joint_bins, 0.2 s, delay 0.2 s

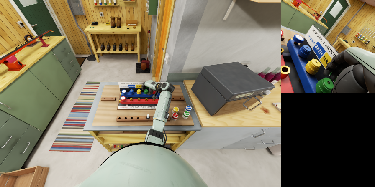R joints 12 28 85 45 -80 -53, 736 34 993, 22 22 -95, 66 69 31, 46, tips 19 24 148, 31 89 150, 8 89 149, -13 48 79. Torso joints 703. Base. Head 7 49. Camera 107 10 1680, 65 8 -75, 12 -99 0

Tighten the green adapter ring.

128 128 129 126 129 131 57 128 128 128 128 125 128 128 125 128 128 128 128 128 128 128 128 128 128
